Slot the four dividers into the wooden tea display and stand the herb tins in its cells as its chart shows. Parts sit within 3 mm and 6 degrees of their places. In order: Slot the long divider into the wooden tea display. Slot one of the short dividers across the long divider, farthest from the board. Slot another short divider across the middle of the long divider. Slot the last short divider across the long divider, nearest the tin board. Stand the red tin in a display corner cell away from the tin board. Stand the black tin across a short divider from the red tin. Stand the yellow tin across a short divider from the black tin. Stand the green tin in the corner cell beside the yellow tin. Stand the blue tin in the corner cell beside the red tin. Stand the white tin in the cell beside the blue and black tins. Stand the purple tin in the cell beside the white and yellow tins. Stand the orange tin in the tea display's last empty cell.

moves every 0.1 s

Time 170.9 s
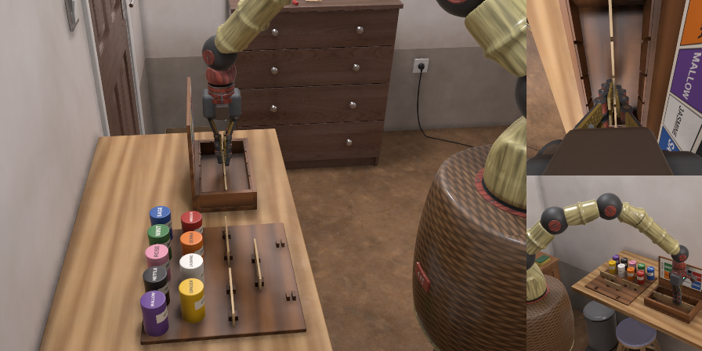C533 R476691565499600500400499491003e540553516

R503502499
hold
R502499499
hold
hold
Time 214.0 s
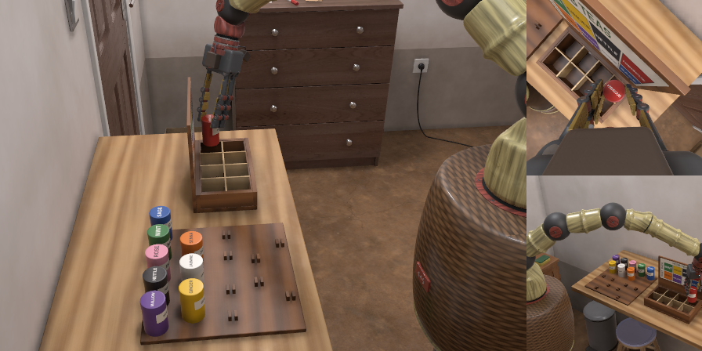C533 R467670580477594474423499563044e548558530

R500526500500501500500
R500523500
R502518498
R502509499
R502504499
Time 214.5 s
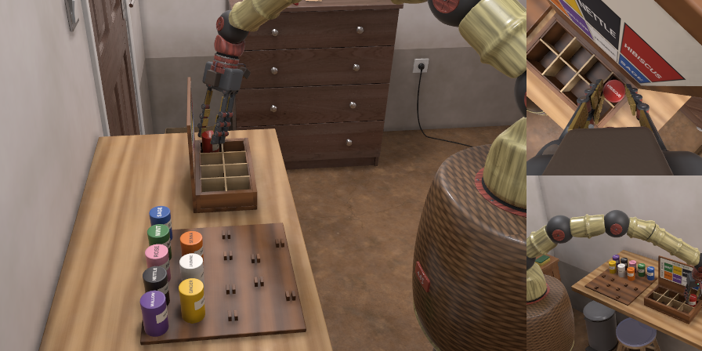C533 R467682580477594474423499564044e547565532

R502502499501500500508
hold
hold
R501499499
hold
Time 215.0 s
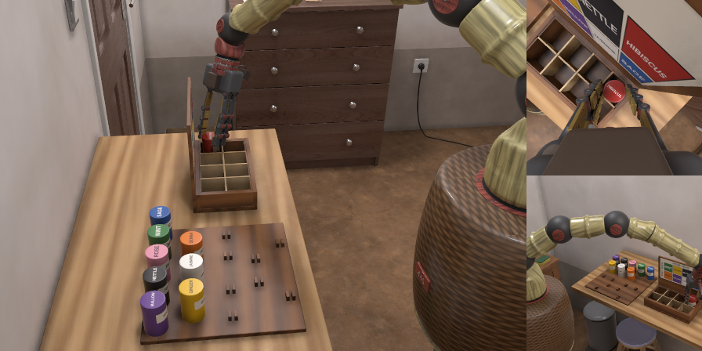C533 R467683580477594474423499564049e547566532

hold
hold
hold
hold
R501488499
R502478496
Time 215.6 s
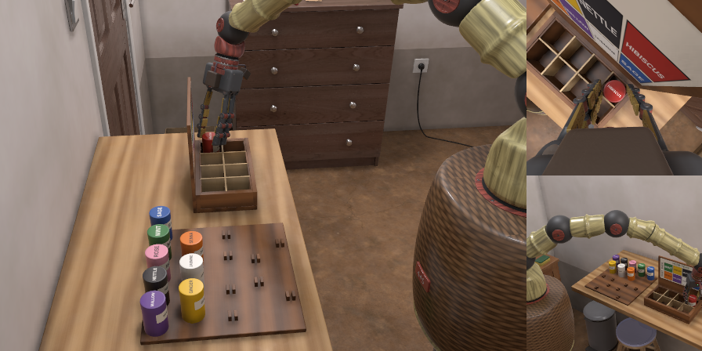C533 R467681581477594474423498564052e547565532

R506470484
R511471468499500500500
R514475456
R516484449499499500500
R517492446499498500500
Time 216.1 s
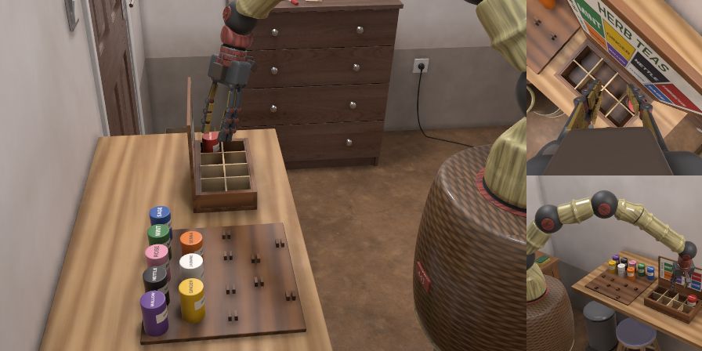C533 R473670561476594474423498564052e551545522

R517495447499498500500
R517496447
R518496446498498500500
R517496446
R516496446
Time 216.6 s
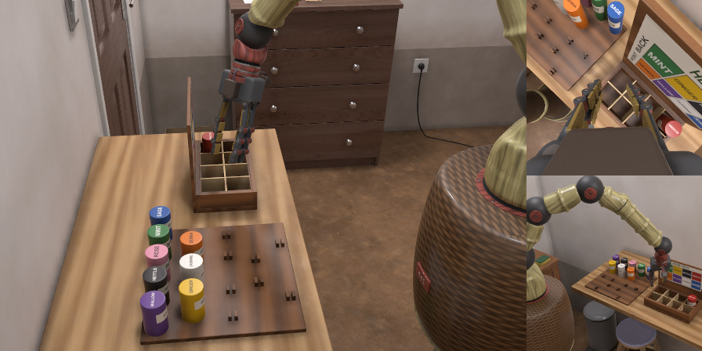C533 R481669534476593472421498562052e555532508

R512496445499499500500
R507496444498498500500
R500496444
R494496445499498500500
R488496447499498500500
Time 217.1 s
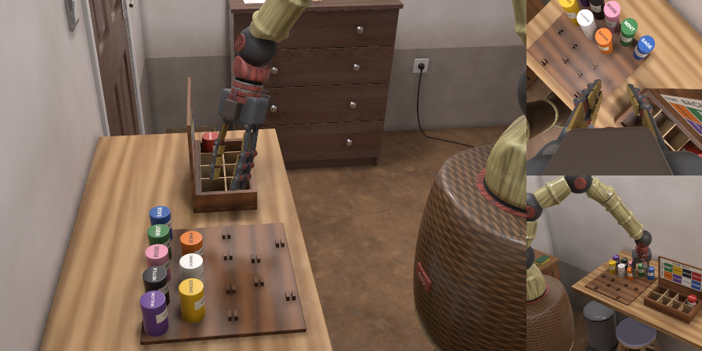C533 R481668505477593471420499560052e556524494

R483496448
R478497450498499501500
R475496451
R473496452499499501500
R473496452499498501500
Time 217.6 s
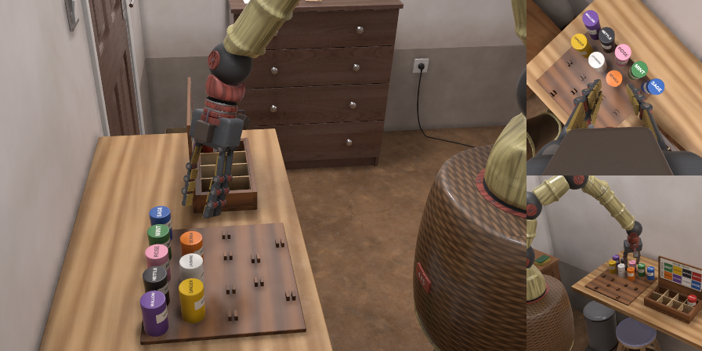C533 R468667480477592469419499559052e550524481

R473497451
R472497452498499501500
R473499452
R474503454499499501500
R478509460
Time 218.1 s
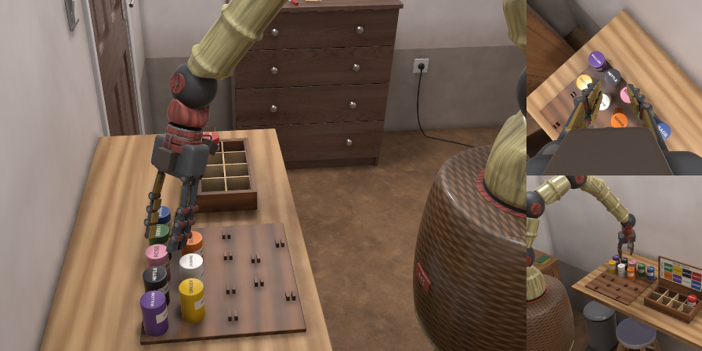C533 R453668455477592467418500557052e542528469

R483514469
R491516483
R497513494
R501506501
Re488502501
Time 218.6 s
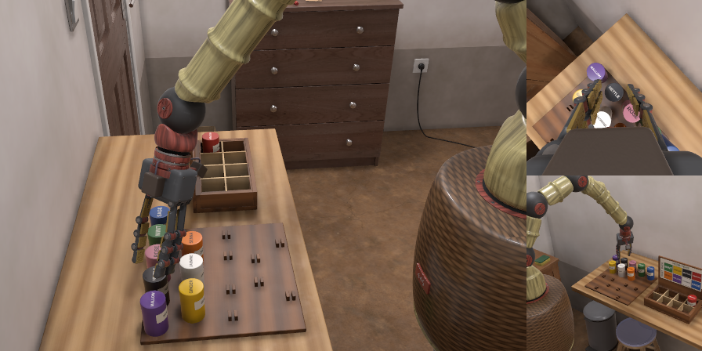C533 R449675449477591467418500557052e536534464

R501498501
hold
R501500500
R502504501
R503510502499499500500
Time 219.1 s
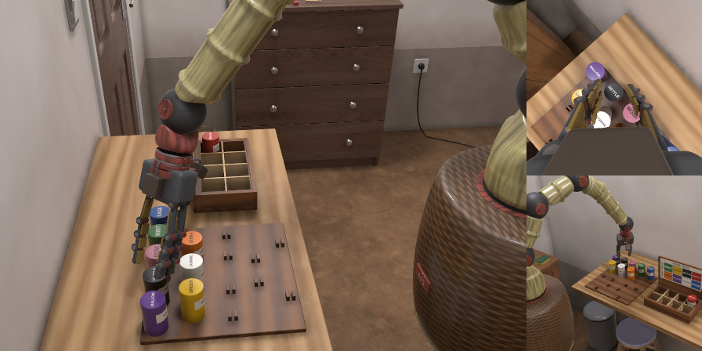C533 R450676449477591467418500557052e535534465

R503515502
R502517502500500500490
R501513501
R502508499500500500500
hold
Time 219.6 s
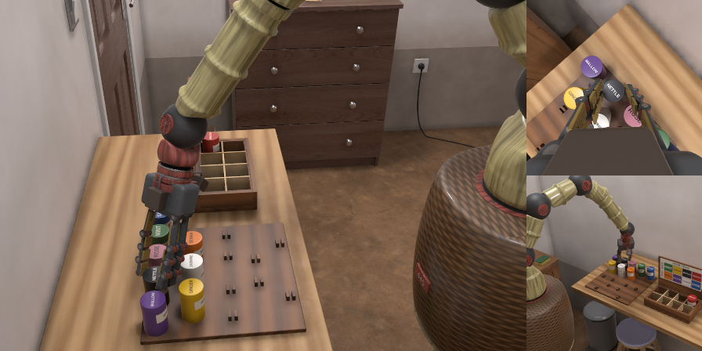C533 R450683449477591466417500556045e533539466

R502500500
hold
hold
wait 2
R501489500
R501477500
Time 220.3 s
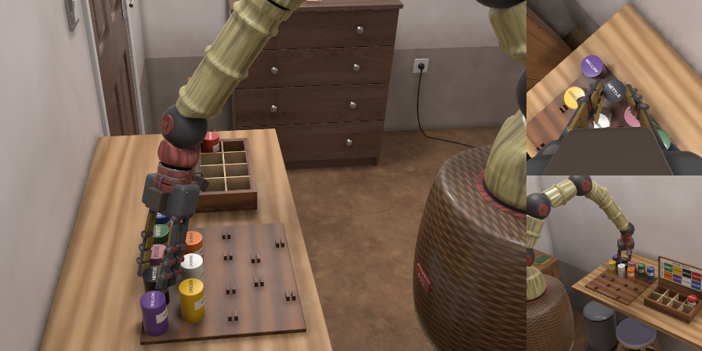C533 R450683449478591466417501556044e533539466

R501461500
R503452501
R506447509
R512451519
R519463532
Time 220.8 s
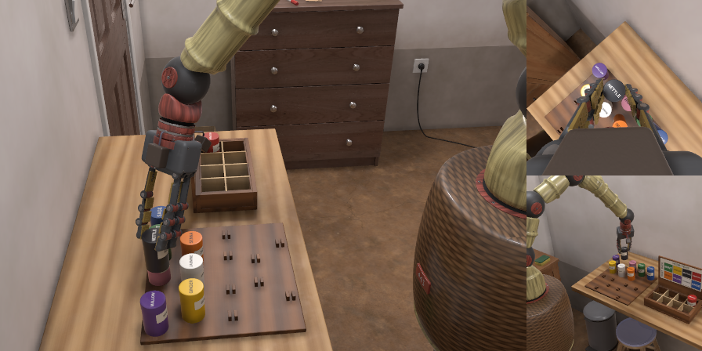C533 R452660453477591466417500556044e543524466

R524475542
R528488547
R528495548501500500500
R529500548
R529502548
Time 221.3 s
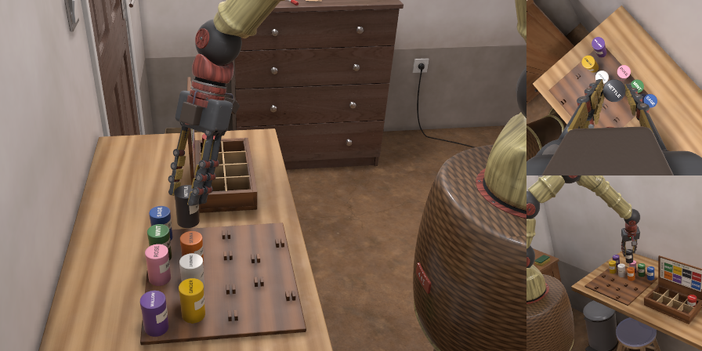C533 R466654476476591466417499556044e554517477

R530503548
R529502548
R527502549
R524503551
R518503552
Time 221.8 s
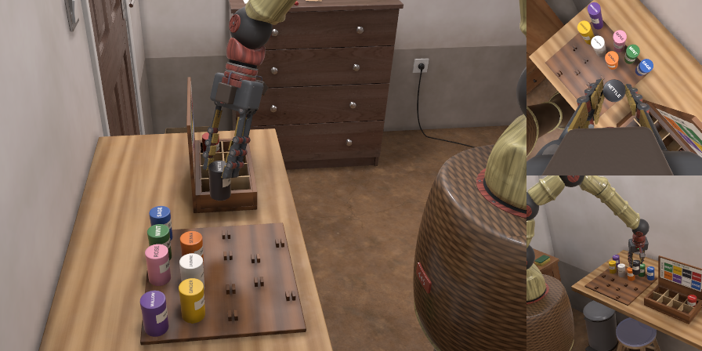C533 R480656502476591466417499556044e560518489

R511503553501501500500
R504503554
R498503555
R491503554
R486502553
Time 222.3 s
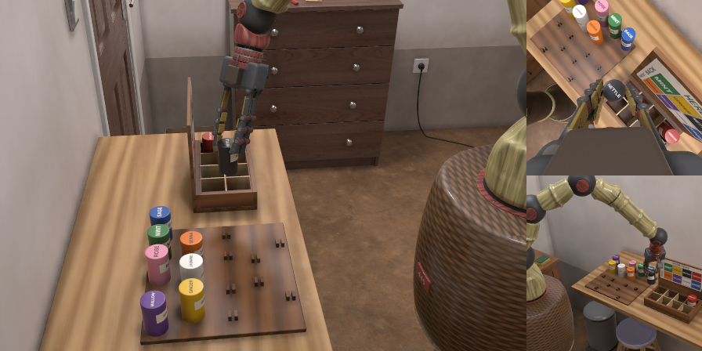C533 R481658530476591467418499557044e559525504

R484503551
R483503551
R484506550
R484509549
R487515540
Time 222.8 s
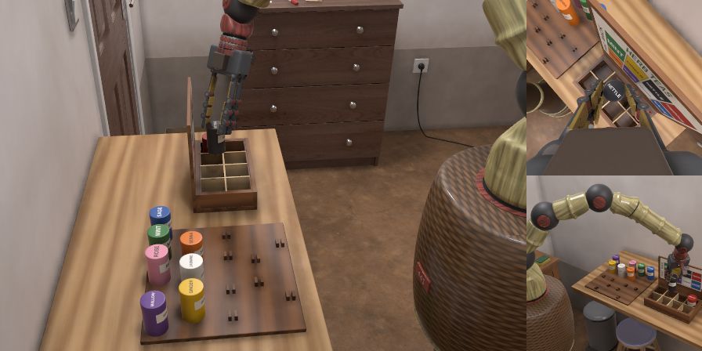C533 R472662557477591467418500557044e552541519

R490519530
R495518515
R499513504
R501505498
Re496500503
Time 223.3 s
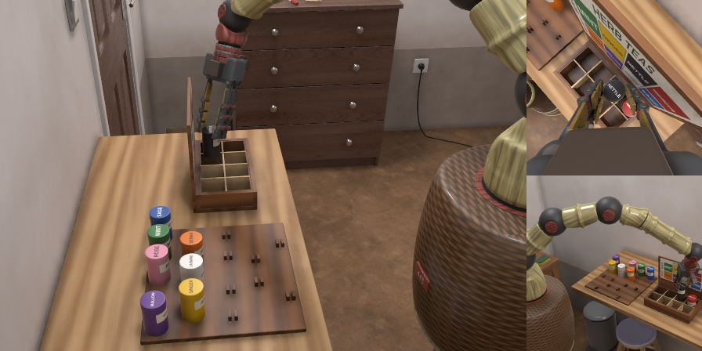C533 R469670566477591467418500557044e549551525

R501498499501500501500
hold
hold
R500507499
R500517498
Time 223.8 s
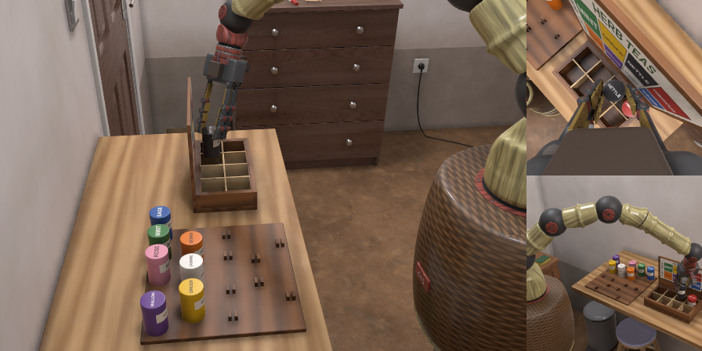C533 R469671566476592468418498557044e549551525

R501525497
R501523498
R501517499
R502510499
R502504499
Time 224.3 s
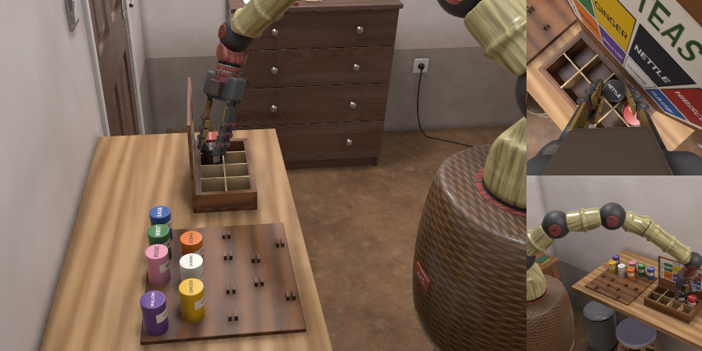C533 R468682566476592468418499557044e547558527

R502502498500501500507
hold
R501500499500500500500
hold
hold
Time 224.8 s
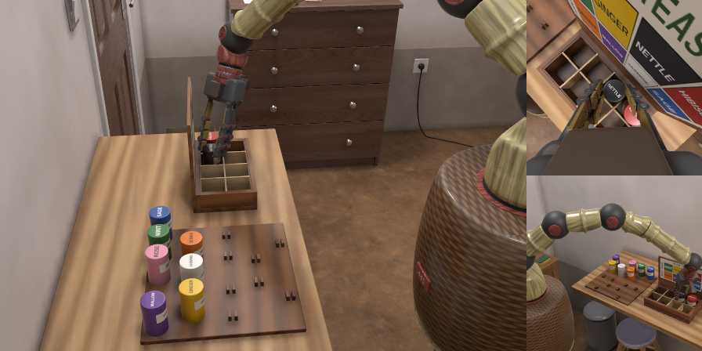C533 R469683566476592468418499557047e547559527

hold
hold
hold
hold
hold
R501489499
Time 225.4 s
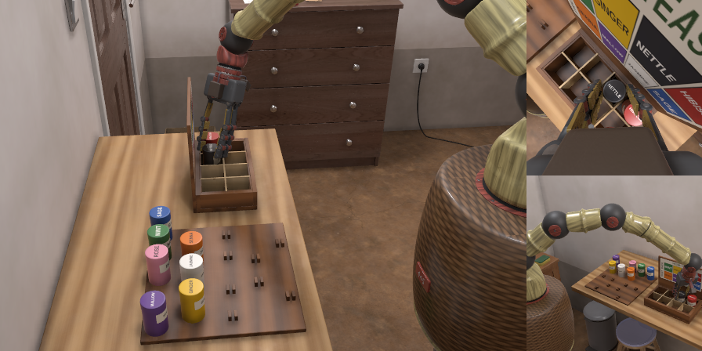C533 R469683565476592468418499557051e547559527

R502479496
R506470485
R512469470
R516475458
R518484451501501499500
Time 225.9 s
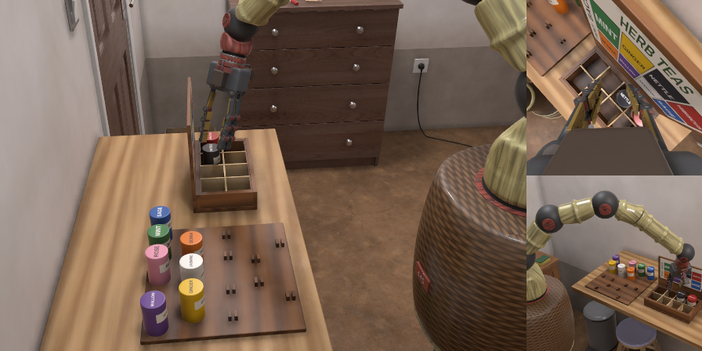C533 R472672555475592468418498557051e550544520

R519492448
R519494448500501499500
R519495448
R518495448499501499500
R515495446
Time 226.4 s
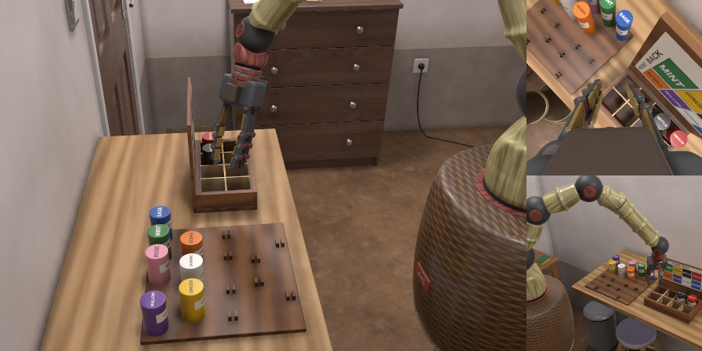C533 R481669528476592470420498559051e555529505

R511496445500501499500
R506496445
R502496445
R498496445500501499500
R494495446
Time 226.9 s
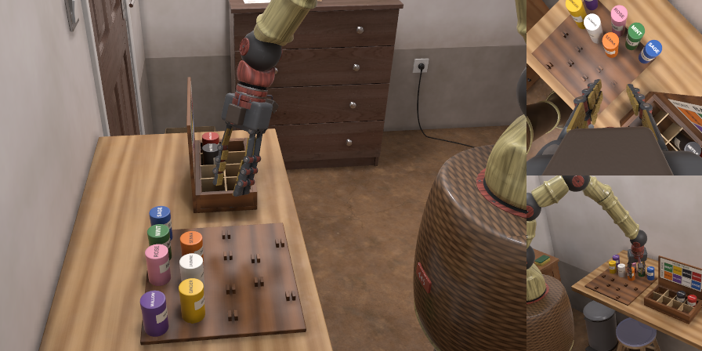C533 R483668500476593471421499561051e557522489

R491495446
R489496446499501500500
R487496446500501499500
R487496447500501499500
R487496447
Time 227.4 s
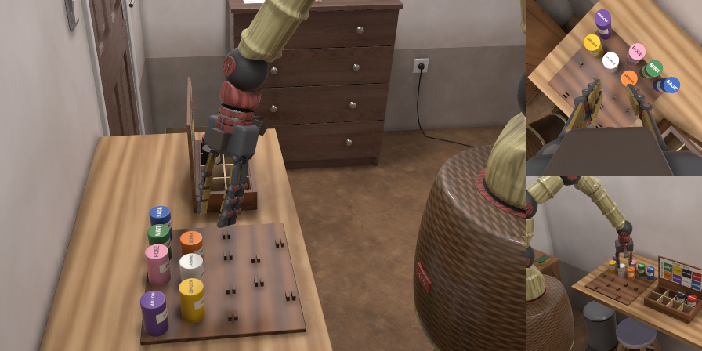C533 R476667472477593472422500562051e554519474

R488498447500501500500
R488499447
R488503448500501500500
R490509456
R492514467
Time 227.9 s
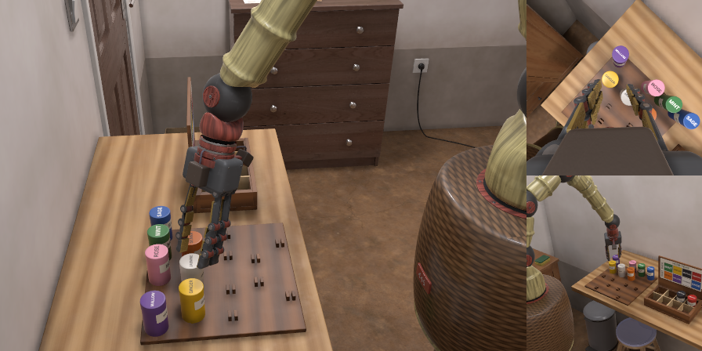C533 R469669445478594473423499563051e549521460

R496515482
R499512494
R501506501
hold
R501499501
